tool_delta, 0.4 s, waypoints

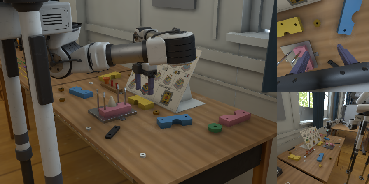R 16 428 1244, -1 100 0, 58 1 -82, 77. Base. Camera 564, -1 33 94, 100 2 0

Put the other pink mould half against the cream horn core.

R608608523499501501500 B500500500
